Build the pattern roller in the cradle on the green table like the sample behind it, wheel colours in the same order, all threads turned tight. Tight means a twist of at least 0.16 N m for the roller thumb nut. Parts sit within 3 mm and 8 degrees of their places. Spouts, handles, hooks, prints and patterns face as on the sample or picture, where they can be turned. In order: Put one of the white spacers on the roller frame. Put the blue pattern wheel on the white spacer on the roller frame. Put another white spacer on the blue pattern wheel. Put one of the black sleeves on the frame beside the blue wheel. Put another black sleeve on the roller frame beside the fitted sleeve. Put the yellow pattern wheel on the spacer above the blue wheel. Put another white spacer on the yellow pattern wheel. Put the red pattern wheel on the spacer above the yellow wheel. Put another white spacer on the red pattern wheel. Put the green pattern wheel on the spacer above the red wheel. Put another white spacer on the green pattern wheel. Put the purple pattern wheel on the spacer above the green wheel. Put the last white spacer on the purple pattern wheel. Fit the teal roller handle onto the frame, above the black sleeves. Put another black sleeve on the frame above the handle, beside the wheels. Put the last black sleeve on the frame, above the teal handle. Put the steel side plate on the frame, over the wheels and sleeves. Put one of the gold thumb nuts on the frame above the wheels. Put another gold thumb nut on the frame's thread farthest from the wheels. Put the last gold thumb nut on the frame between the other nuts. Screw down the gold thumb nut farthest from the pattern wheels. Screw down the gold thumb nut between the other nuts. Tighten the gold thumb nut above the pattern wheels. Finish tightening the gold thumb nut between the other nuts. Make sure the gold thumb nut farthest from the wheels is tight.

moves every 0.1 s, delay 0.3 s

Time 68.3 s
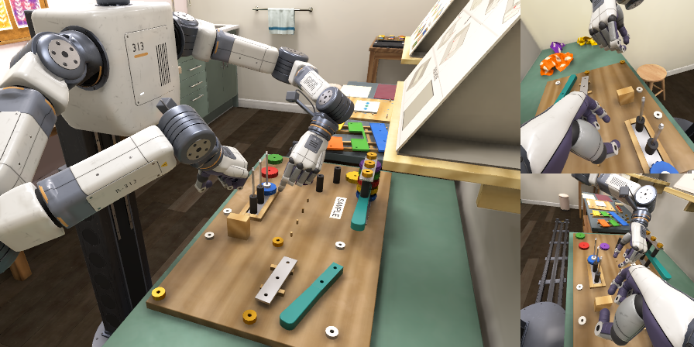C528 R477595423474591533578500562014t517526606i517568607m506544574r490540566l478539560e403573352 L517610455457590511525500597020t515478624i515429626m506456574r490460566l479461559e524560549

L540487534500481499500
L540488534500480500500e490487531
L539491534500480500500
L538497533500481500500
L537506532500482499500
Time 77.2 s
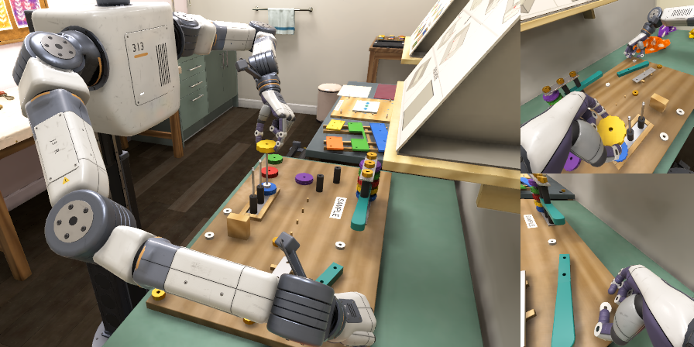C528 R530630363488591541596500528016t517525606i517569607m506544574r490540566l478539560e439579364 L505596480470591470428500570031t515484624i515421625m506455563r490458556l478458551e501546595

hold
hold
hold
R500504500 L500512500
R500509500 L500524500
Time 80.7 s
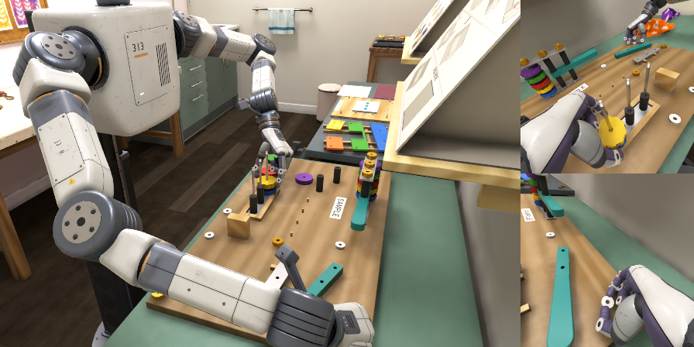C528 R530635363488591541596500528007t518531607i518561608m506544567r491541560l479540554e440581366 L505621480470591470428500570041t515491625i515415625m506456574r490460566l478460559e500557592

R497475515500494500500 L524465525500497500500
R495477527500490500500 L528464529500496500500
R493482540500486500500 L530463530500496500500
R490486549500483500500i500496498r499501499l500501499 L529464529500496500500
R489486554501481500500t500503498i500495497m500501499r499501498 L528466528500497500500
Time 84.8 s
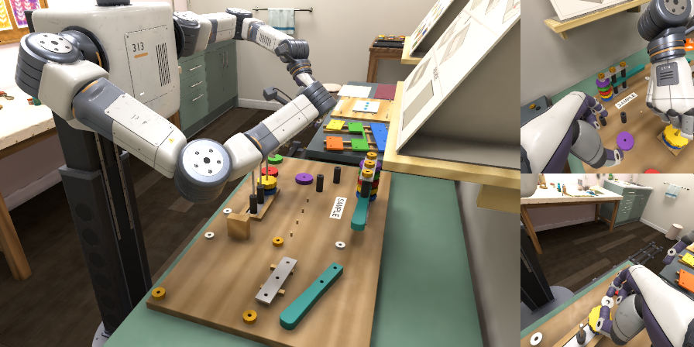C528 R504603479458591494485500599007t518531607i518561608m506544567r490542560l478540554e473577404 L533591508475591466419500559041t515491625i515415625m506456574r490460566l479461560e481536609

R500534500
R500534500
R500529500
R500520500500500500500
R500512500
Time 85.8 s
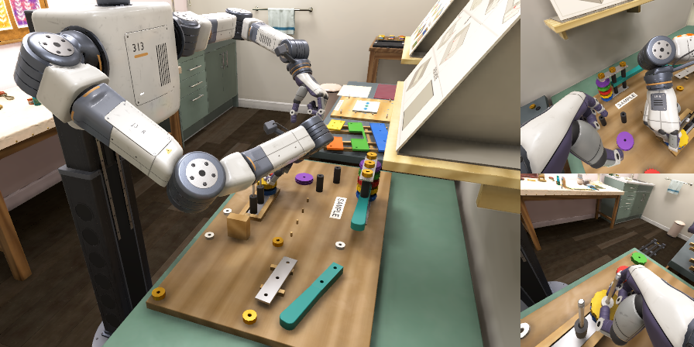C528 R504623479458590494485500599007t518530607i518561608m506544567r490542560l478540554e469585407 L533591508475591466419500559041t515491625i515415625m506456574r490460566l479461560e481536609

Rt500499500i500501500
Rt500496501i500503500
Rt500494500i500505499
Rt499494501i499506499m500500503r500500502l500500502
Rt499498499m500499505r500500503l500499504
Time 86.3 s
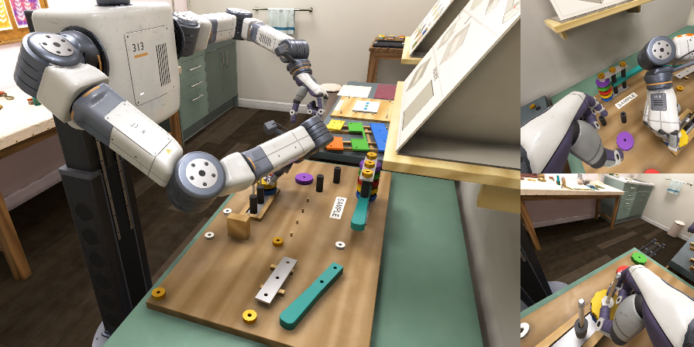C528 R504623479458591494485500599007t518530607i518562608m506544567r490542560l478540554e469585407 L533591508475591466419500559042t515492625i515414625m506456574r490460566l479461560e481536609

Rt499501499i499502500m500500505r500501503
R500499500m500500504r500500502l501499503 L499499500
R500491500i500499500r500500502l501500502 L493496501
R500481500m500500502 L485494501
R500468500 L477496502
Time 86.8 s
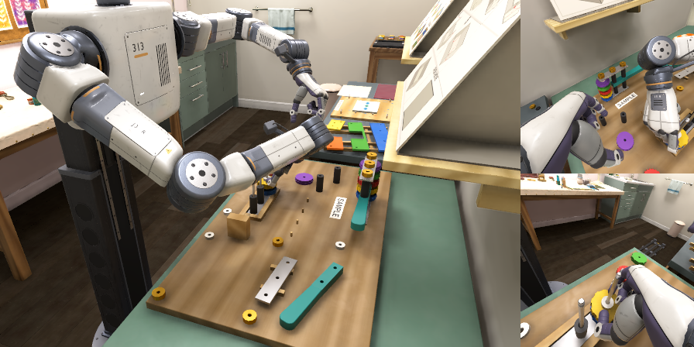C528 R504623479458591494485500599016t517525607i517569607m506543571r490542562l478539557e469585407 L533591508475591466419500559042t515492625i515414625m506456574r490460566l479461560e481536609

R500459500r500499501e509484493 L474502501
R499454498500501500500 L474513502
R497457495500503500500r500499501 L478523501
R495467489500506501500r500499501 L480534501
R492479483500509501500 L481542501
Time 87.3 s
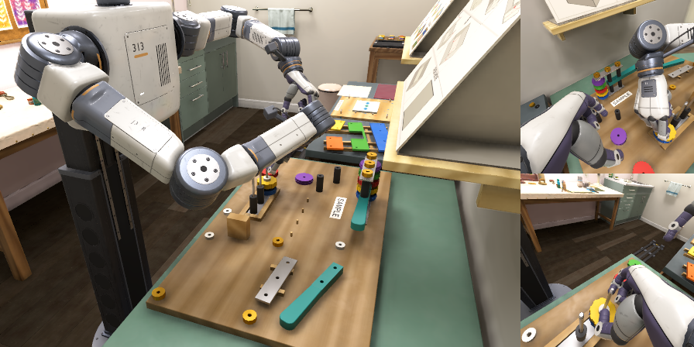C528 R504612479458591494485500599015t517526606i517568608m506544574r490542564l479539559e472581405 L525590509475591466419500559042t514492625i515414625m506456574r490460566l479461560e476534611

R489488476500512501500 L480547501
R485493470500516500500 L481547501
R483496466500518500500 L483542501
R482497463500519500500 L485537501
R482498463500519501500 L489528501
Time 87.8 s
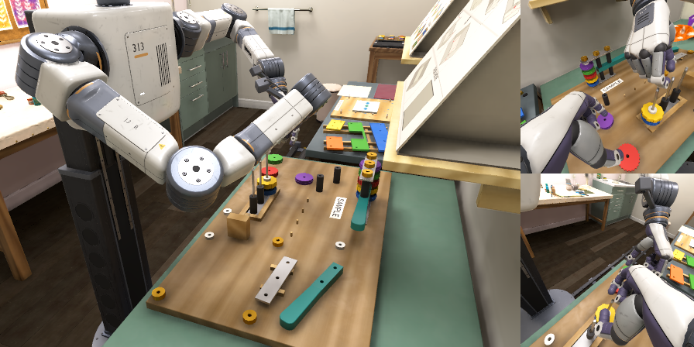C528 R502597474458591498495500600015t517526606i517568608m506544574r490540566l479539559e469578395 L515605510475591466419500559042t514492625i515414625m506456574r490460566l479461560e475534611

R482498463500519501500 L494519501
R482497464500519500500 L497510500
R482497464500519500500
R482497463500519500500
R482497463500519501500
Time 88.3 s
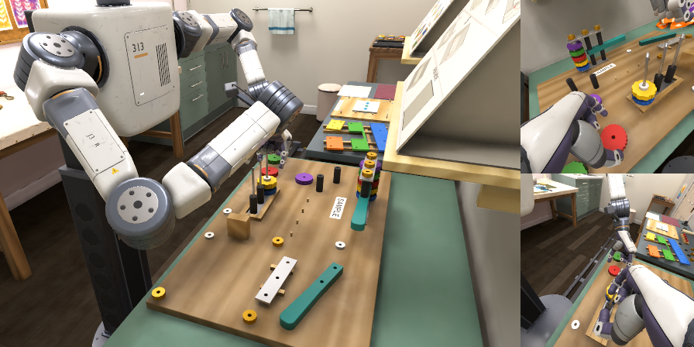C528 R493595457459591511527500596015t517526606i517568608m506544574r490540566l479539559e451582374 L508623510475590466419500559042t514492625i515414625m506456574r490460566l479461560e480539609

R482497464500519501500
R482497464500519500500e445482473
R483499466500517500500
R485500470500515500500
R489504477500512501500
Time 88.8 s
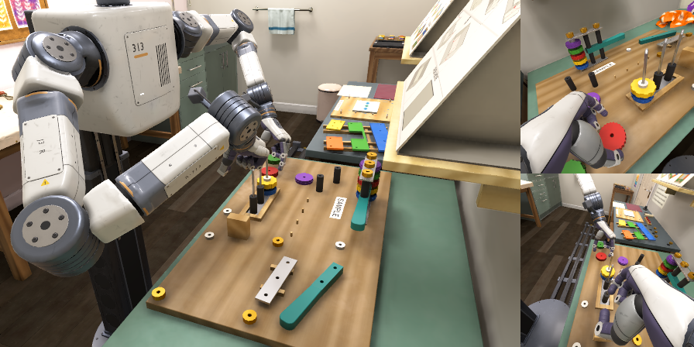C528 R484594437466590526560500580015t517526606i517568608m506544574r490540566l479539559e426579358 L507625510475591466419500559042t514492625i515414625m506456574r490460566l479461560e480539609

R493506485500508500500
R496506493500504500500
hold
hold
hold
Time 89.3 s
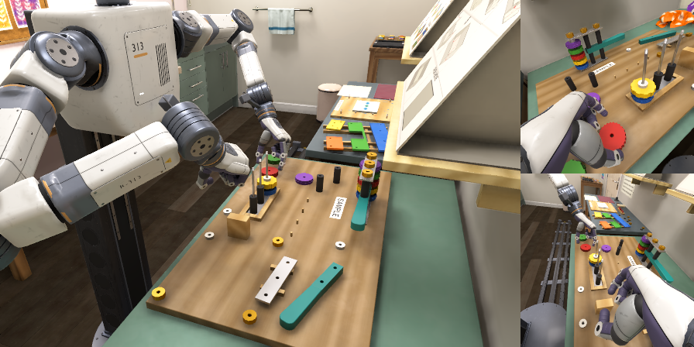C528 R477594424473590533578500563015t517526606i517568608m506544574r490540566l479539559e404570350 L507625510475591466419500559042t514492625i515414625m506456574r490460566l479461560e480539609

L501504500
L501508501
L501512501500501500500
L501512501
L500510500
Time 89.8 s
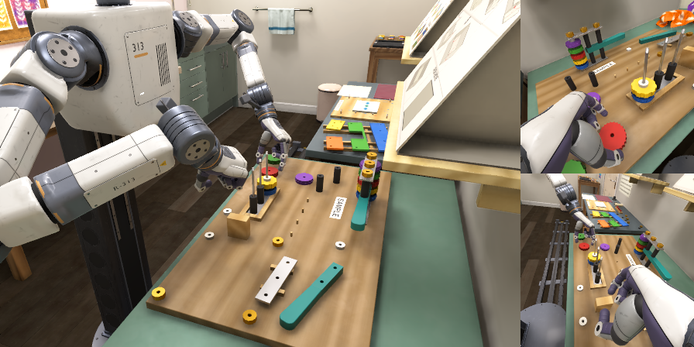C528 R477595423474591533578500562015t517526606i517568608m506544574r490540566l479539559e403570350 L508626510475591466419500559042t514492625i515414625m506456574r490460566l479461560e480539609

L500507500
hold
hold
hold
Lt500496500i500504500
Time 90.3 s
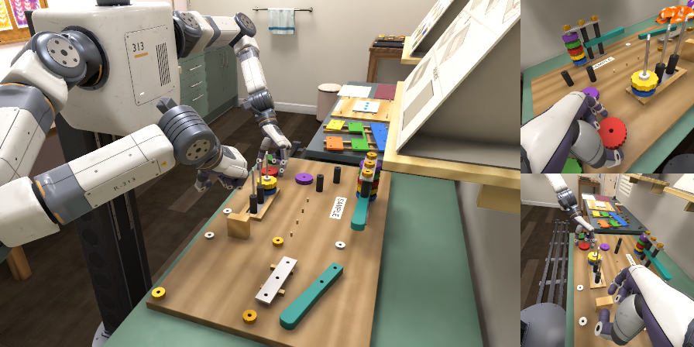C528 R477595423474591533578500562015t517526606i517568608m506544574r490540566l479539559e403570350 L508631510475591466420500560042t514492625i515414625m506456574r490460566l479461560e482542608

hold
Li500504500
Lt500497500i500505500
Lt500497500i500505500
Li500505500
Lt501497500i501501500
Lt501496500i501505500
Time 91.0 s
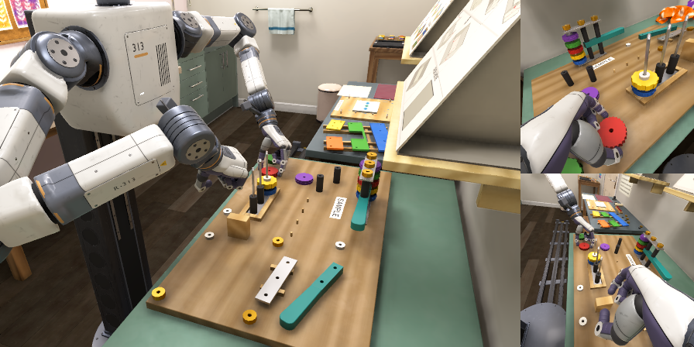C528 R477595423474591533578500562015t517526606i517568608m506544574r490540566l479539559e403570350 L508631510475591466420500560036t514488625i515418626m506456574r490460566l479461560e482542608

Lt501491499i501510499m500500497r500500497l500500498
Lt501486498i501515497l501500497
Li501514498m500500497r500500497
Lt501484498i502516498m500500497r500500497l501499497
Lm500500497r500500497
Lm500500497r500500497l500500498
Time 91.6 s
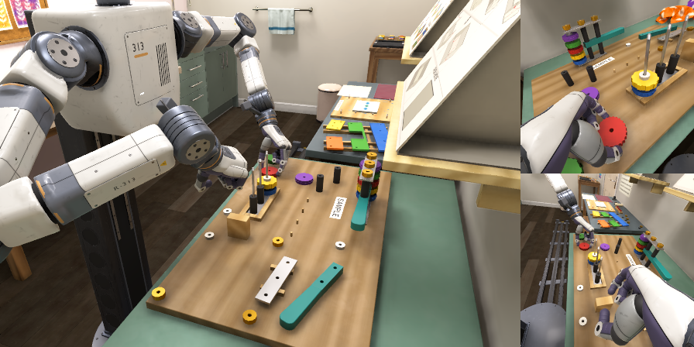C528 R477595423474591533578500562015t517526606i517568608m506544574r490540566l479539559e403570350 L508631510475591466420500560032t515486624i515423625m506456571r490460564l479461558e482542608

Li501515497m500500497r500500497l500500498
hold
L500497500m500500497r500499497l500499498
L500492500
L500486499m500500497l500499498
L501480497
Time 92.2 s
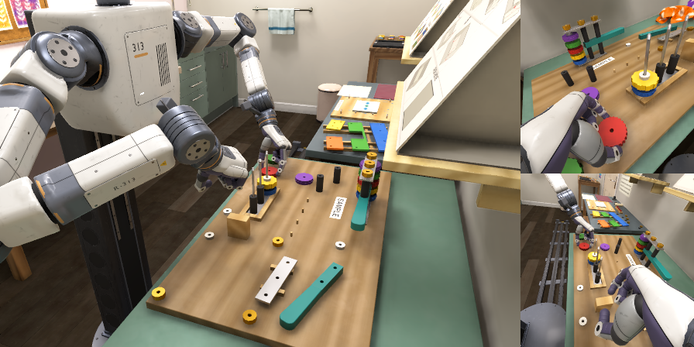C528 R477595423474591533578500562015t517526606i517568608m506544574r490540566l479539559e403570350 L508631510475591466420500560032t515486624i515423626m506456567r490460560l479460554e482542608

L504472491500501500500m500499498r499499499l500499499
L506465483500503500500
L507459476500505500500
R501500499 L506457472500506500500r500499499
L504456470500507500500e519501491
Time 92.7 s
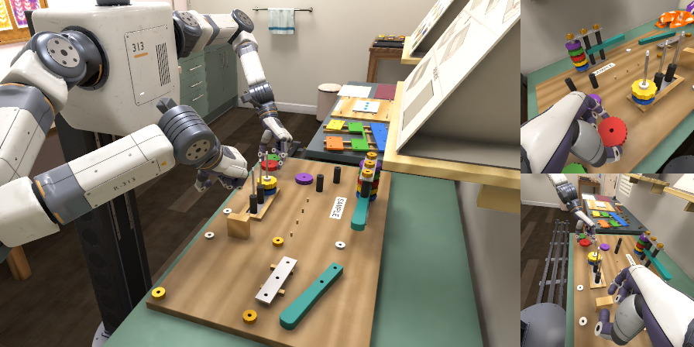C528 R477595423474591533578500562015t517526606i517568608m506544574r490540566l479539559e403570350 L509623509475591466420500560032t515486624i515423625m506456563r490459557l478459551e480539609

L502458470500507501500e523499487
L499463468500508500500
L495471467500508500500
L491483469500508500500
L488493472499507501500
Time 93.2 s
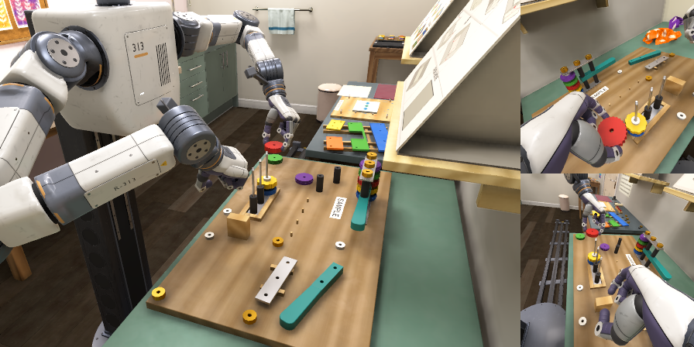C528 R477595423474591533578500562015t517526606i517568608m506544574r490540566l479539559e403570350 L511603497472591469426500567032t515486624i515423625m506455562r490458556l478459551e487539605

L488501478499506500500
L491505486500504500500
L495504493500502500500
L498502498
hold
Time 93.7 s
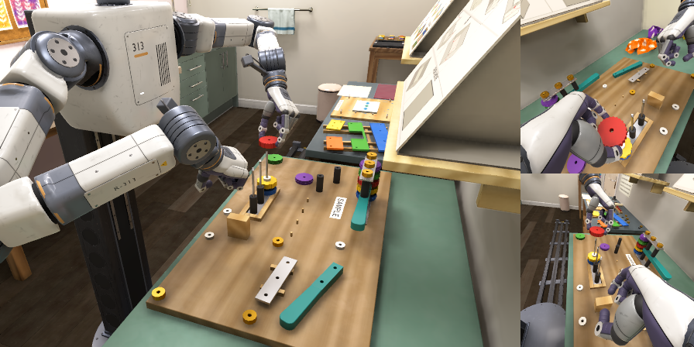C528 R477595423474591533578500562015t517526606i517568608m506544574r490540566l479539559e403570350 L507594481467591473436500577032t515486624i515423625m506455562r490458556l478459551e500542596

hold
L500500500
L500501500
L501504500
L501506501
L501506501
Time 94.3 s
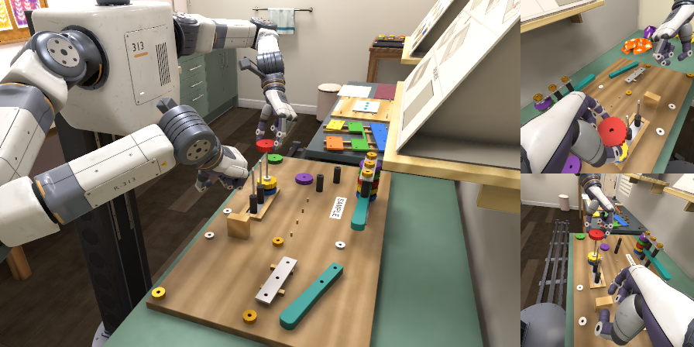C528 R477595423474591533578500562015t517526606i517568608m506544574r490540566l479539559e403570350 L505595479467591474437500578032t515486624i515423625m506455562r490458556l478459551e502543594

L501506501
L500506500
L500505500
hold
L500501500
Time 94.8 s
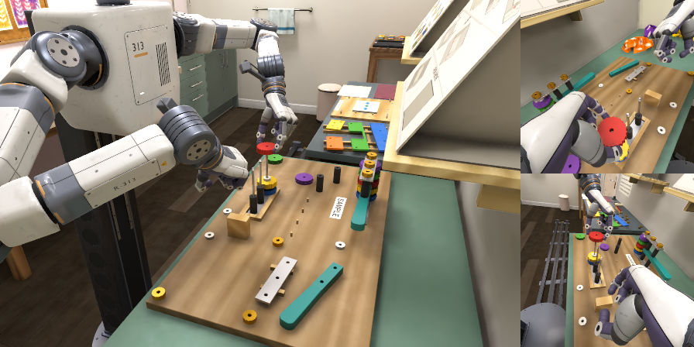C528 R477595423474591533578500562015t517526606i517568608m506544574r490540566l479539559e403570350 L506597479467591474437500578032t515486624i515423625m506455562r490458556l478459551e502544594

hold
hold
L500508500
L500518500
L500528500
L500532500
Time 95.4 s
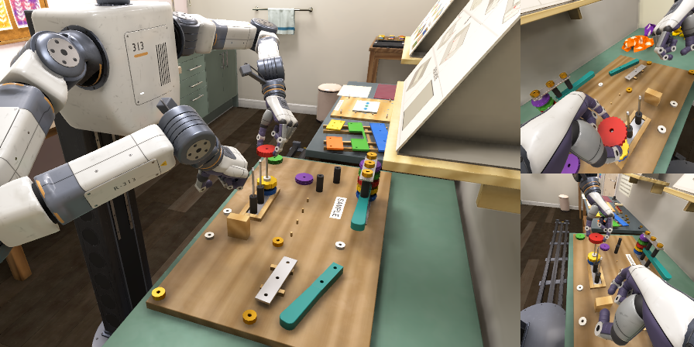C528 R477595423474591533578500562015t517526606i517568608m506544574r490540566l479539559e403570350 L506599479467591474437500578032t515486624i515423625m506455562r490458556l478459551e502544594

L500531500
L500526500
L500518500
L500511500
L500505500
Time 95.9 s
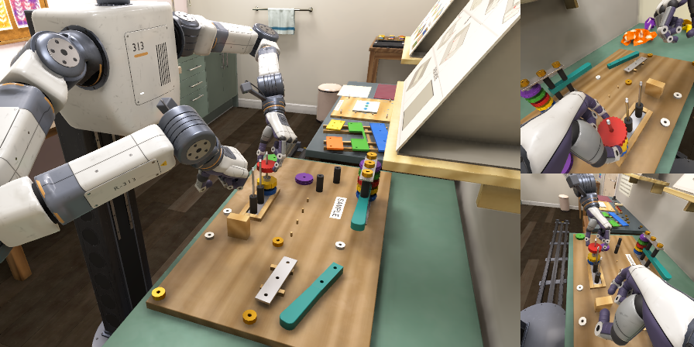C528 R477595423474591533578500562015t517526606i517568608m506544574r490540566l479539559e403570350 L506611479467591474437500578032t515486624i515423625m506455562r490458556l478459551e502549592

hold
hold
Rt500499500i500501500 Lt500488499i501511499
Lt500496500i500504500
Lt500501500i500499500
Lt500503500i500497500
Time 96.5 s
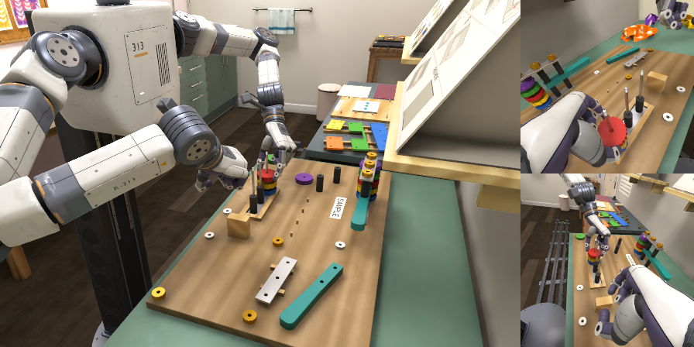C528 R477595423474591533578500562015t517526606i517568608m506544574r490540566l479539559e403570350 L506617479467591474437500578032t515486624i515423625m506455562r490458556l478459551e503552591

Lt500505500i500495500
Lt500506500i500493500m500501505r500500503l500501502
Lt500503500i500495500m500501506r500501504l500502505
Lt500500499m500500506r500502507l500501504
R500499500 L500499500t500499500m500500506r500500504
R501496500499503500500 L500492501t500499500m500500505r500500504l501500502
R502494500499507500500 L501484503m500501505r500500502e499489504
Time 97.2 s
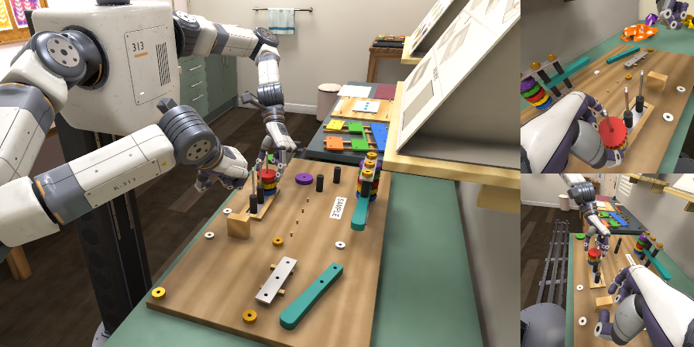C528 R477595423474591533578500562016t517525606i517569608m506544574r490540566l479539559e403570350 L506617479467591474437500578042t515493625i515415626m506456567r490458559l478460554e503552592

R503498499499511499500 L502477509r500500502l500500502e495482509
R504504499499513499500 L504473516r500500502l500500502
R504511499498516499500 L506471526
R505515499497518499500 L508470534r500501501
R505517499497519499500 L509470539r500501501
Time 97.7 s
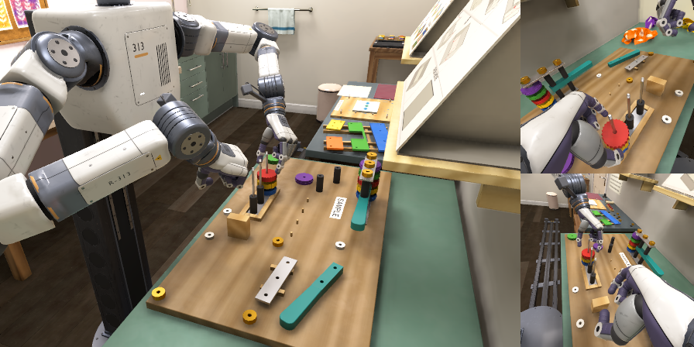C528 R478594423478591535585500553016t517525606i517569608m506544574r490540566l479539559e402569349 L506610482467591473437500578041t515491624i515415626m506457574r490459564l478460557e502548593

R505517499497519499500 L510469540l501501501
R504517499496519499500 L510471538
R504517499496519499500 L510475536
R503517500497519499500 L508485532
R503517500497519500500 L507494528
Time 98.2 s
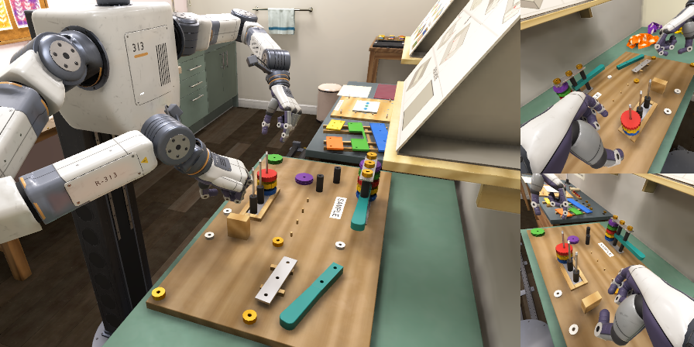C528 R481602422491593535597501524016t517525606i517569608m506544574r490540566l479539559e397569350 L510595500467591473437500578041t515491624i515415626m506457574r490460566l479461559e485537607

R503517501497520500500 L506502523
R503517501496520500500 L505506517
R501517501496519500500 L502505509
R500517501497519501500
R499517502497519501500
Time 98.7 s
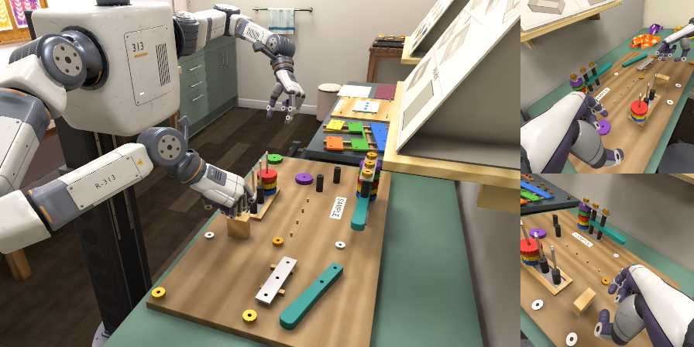C528 R483610422503595532600500490016t517525606i517569608m506544574r490540566l479539559e395578354 L514590514467591473437500578041t515491624i515415626m506457574r490460566l479461560e470533613

R497517503497519501500
R495517505496519501500
R493517506496519501500
R489516508497518502500
R485516509498517502500
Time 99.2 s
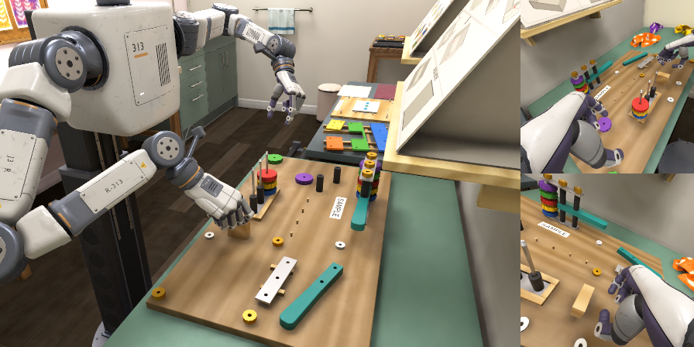C528 R483619423511596524591500458016t517525606i517569608m506544574r490540566l479539559e395592365 L514591516467591474437500578041t515491624i515415626m506457574r490460566l479461560e469533613

R480514512498515502500e493517524
R477512513498511501500
R479510512499506501500
R484509509
R491505505500501500500
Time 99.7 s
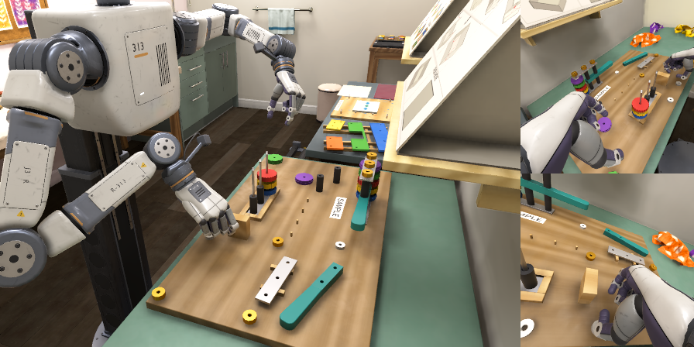C528 R476627427514598516575500433016t517525606i517569608m506544574r490540566l479539559e393604379 L514591516467591474437500578041t515491624i515415626m506457574r490460566l479461560e469533613

hold
hold
hold
R501504499
R500509499
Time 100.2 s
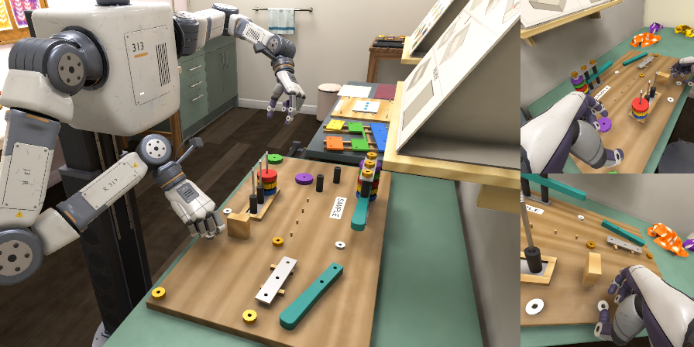C528 R470630431515598515572500430016t517525606i517569608m506544574r490540566l479539559e388605383 L514591516467591474437500578041t515491624i515415626m506457574r490460566l479461560e469533613

R500512500
R500512500
R500510500
R500507500
R500504500
hold
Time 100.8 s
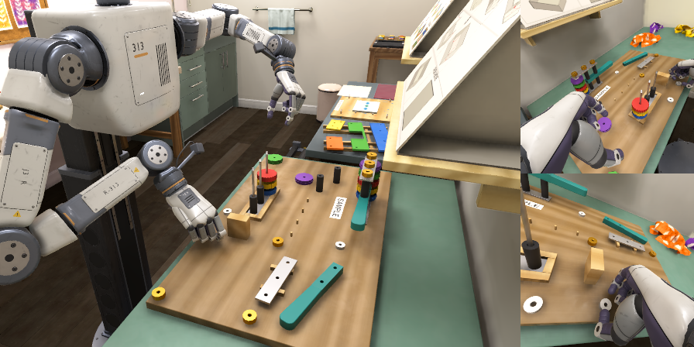C528 R470633430515598515572500431016t517525606i517569608m506544574r490540566l479539559e387605383 L514591516467591474437500578041t515491624i515415626m506457574r490460566l479461560e469533613

hold
Rt500505500i500495500
hold
hold
Ri500495500
Ri500495500
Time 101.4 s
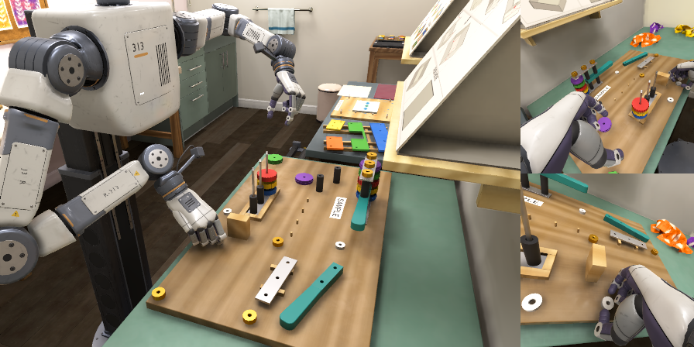C528 R470636430515598515572500431015t517526606i517568608m506544574r490540566l479539559e386605383 L514591516467591474437500578041t515491624i515415626m506457574r490460566l479461560e469533613

Rt500502500
Rt500499499i500499499
Rt501502499i501498498m500500498r500500498l500500499
Rt501504498i501495497m500500497r500500497l500500497
Rm500500497l501500497
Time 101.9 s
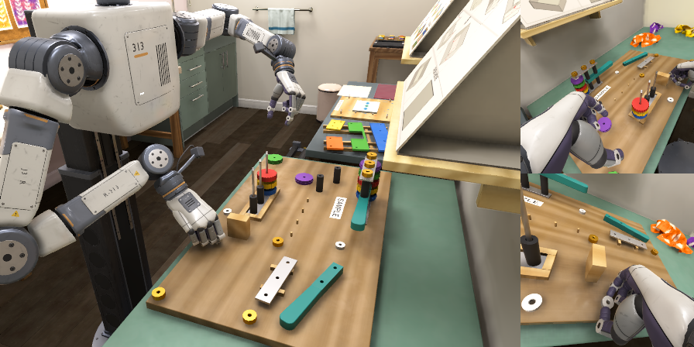C528 R470636430515598515572500431008t517530606i518562608m506544574r490540566l479539559e386605383 L514591516467591474437500578041t515491624i515415626m506457574r490460566l479461560e469533613

Rt500506498i501494498m500500497r500500497
Ri501493498m500500497r500500497l501501498
Rm500500497l500500498
Rm500500497r500500497l500500498
Rm500500497l500500498
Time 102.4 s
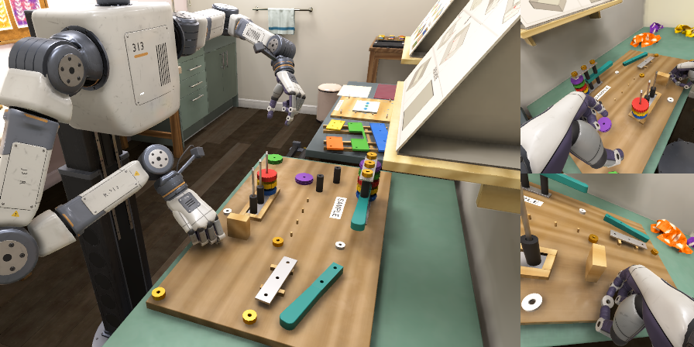C528 R470636430515598515572500431007t518531606i518562607m507544571r490540563l479539557e386605383 L514591516467591474437500578041t515491624i515415626m506457574r490460566l479461560e469533613

Ri501493497m500500497r500501497l500501498
R500498500e502497498 L500498500
R500492500m500500497l500501498e502490498 L500491500e500493500
R500483500m500501498r499501498e502482499 L500482500e500484500
R500476500e501478500 L500475500e500478500
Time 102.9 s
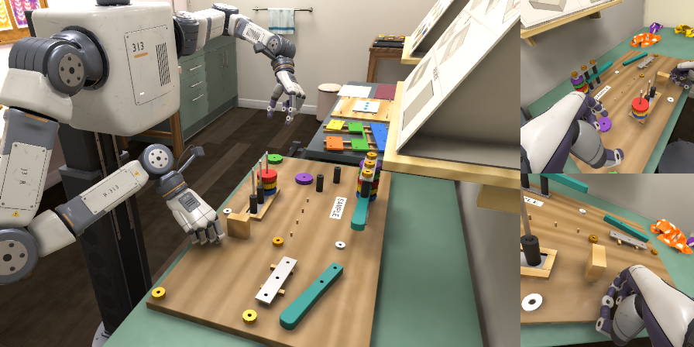C528 R470636430515598515572500431007t518531606i518562608m507544566r490540559l479540553e386605383 L514591516467591474437500578041t515491624i515415626m506457574r490460566l479461560e469533613

R500473500e501478500 L500474500e500477500
R500474500m500501499r500502499l500501499e501478501 L500474500e500478500
R500479500e500478500 L500479500e500478500
R500487500e499480500 L500488500e501481500
L500496500
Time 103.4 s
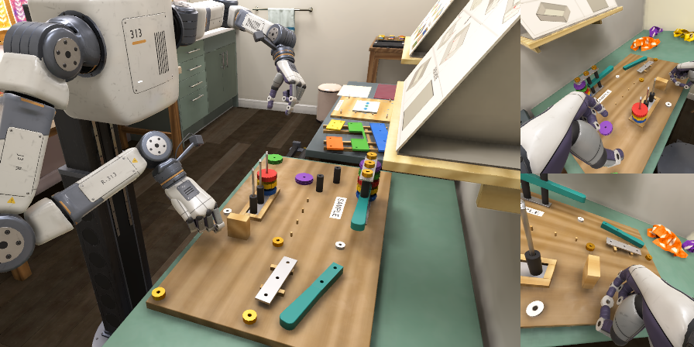C528 R470627430515598515572500431007t518531606i518562608m507545563r490541556l478541551e387597382 L514582516467591474437500578041t515491624i515415626m506457574r490460566l479461560e469525614

hold
hold
hold
hold
R506495503500497500500
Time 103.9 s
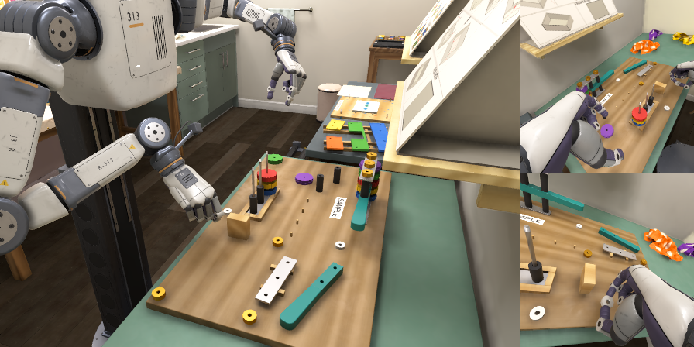C528 R470621430515598515572500431007t518531606i518562608m507546563r490543556l478542550e387589382 L514576516467591474437500578041t515491624i515415626m506457574r490460566l479461560e469518613

R514490507500495500500
R524483512500491500500
R531478516500488500500
R535473521500485500500
R536471524500484500500
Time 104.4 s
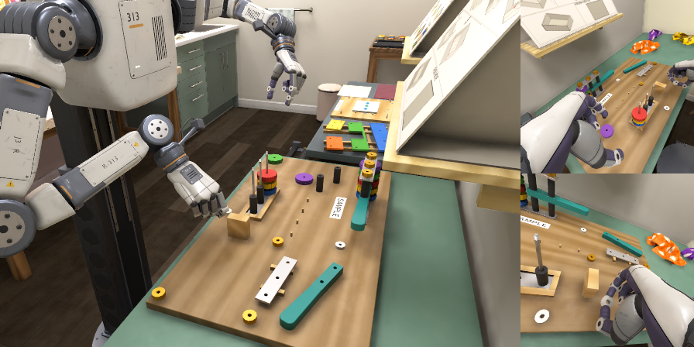C528 R474618432514598516575500434007t518531606i518562608m507546563r490543556l478542550e390590383 L514576515467591474437500578041t515491624i515415626m506457574r490460566l479461560e469518613

R535470527500483500500e555502510
R532471529500482500500
R529477530500482500500
R525484531500483500500
R522492533500483500500
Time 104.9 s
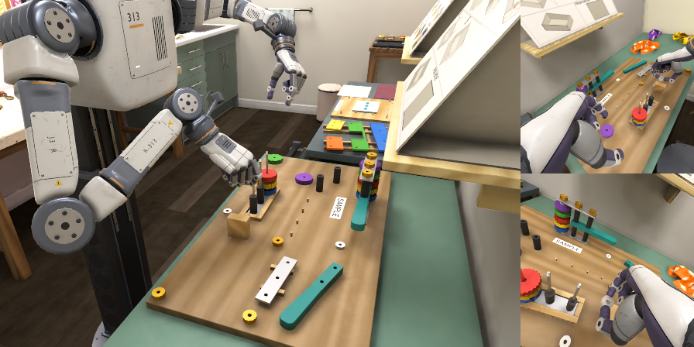C528 R491604444509598519590500457007t518531606i518562608m507546563r490543556l478542550e413594388 L514576516467591474437500578041t515491624i515415626m506457574r490460566l479461560e469518613

R519495535500482499500
R516497538500481499500
R512497539500481500500e526494513
R509498537501483500500e523494512
R505500533501485500500
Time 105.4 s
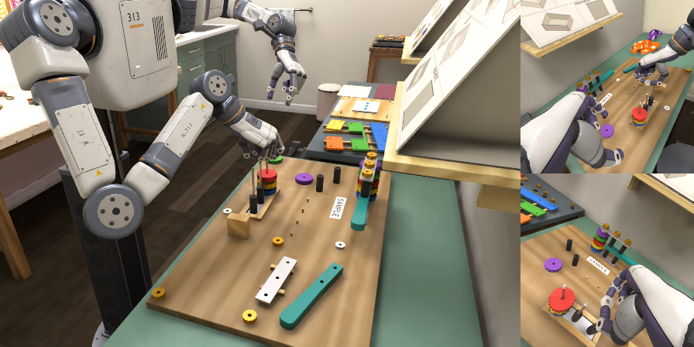C528 R502598461503598520599500487007t518531606i518562608m507546563r490543556l478542550e433593395 L514576516467591474437500578041t515491624i515415626m506457574r490460566l479461560e469518613

R502504526501489500500
R500506518500492500500
R500505509
hold
hold
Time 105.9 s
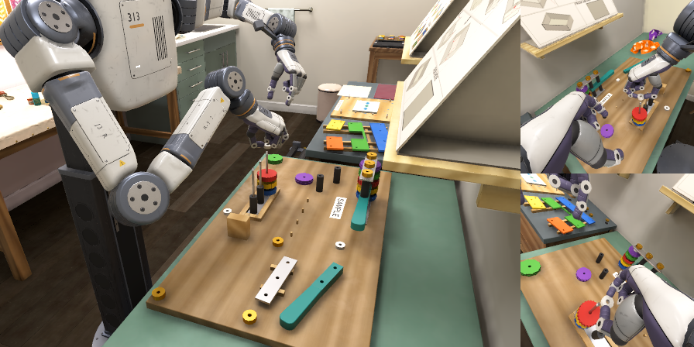C528 R505599478497598520599500513007t518531606i518562608m507546563r490543556l478542550e443590401 L514576516467591474437500578041t515491624i515415626m506457574r490460566l479461560e469518613

hold
R499503499501500500500
R499505499502500500500
R499506499
R499506500
R500507500
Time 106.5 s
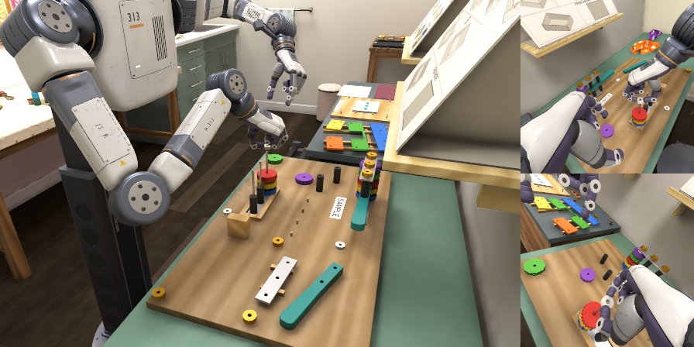C528 R505600479497598521599500515007t518531606i518562608m507546563r490543556l478542550e443591402 L514576516467591474437500578041t515491624i515415626m506457574r490460566l479461560e469518613

R500507500
hold
hold
hold
R500511500
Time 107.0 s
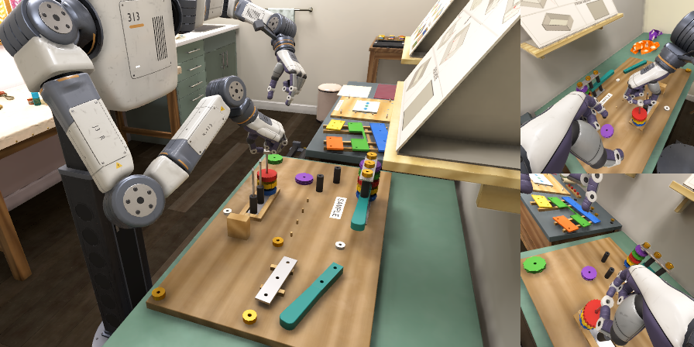C528 R505603479497598522599500515007t518531606i518562608m507546563r490543556l478542550e440592401 L514576516467591474437500578041t515491624i515415626m506457574r490460566l479461560e469518613

R500522500
R500531500
R500531500
R500525500
R500515500
